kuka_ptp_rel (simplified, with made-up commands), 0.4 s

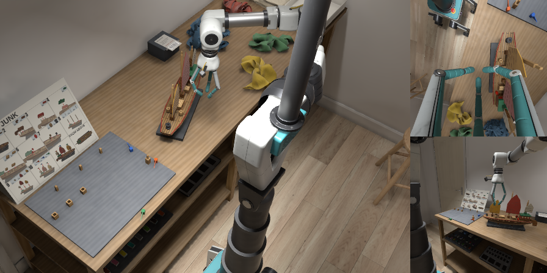R joints 73 71 -81 110 -98 84 -131, 432 -311 242, 2 1 -100, 99 -17 1, 23, tips 0 -18 200, 15 9 199, -15 9 199. Torso joints 522. Base. Camera -314 790 1524, 36 -54 -76, -80 -60 5

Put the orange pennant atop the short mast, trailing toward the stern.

PTP_REL {A1 -2.32, A2 -14.53, A3 -3.65, A4 -3.82, A5 -5.51, A6 -2.13, A7 -3.63}
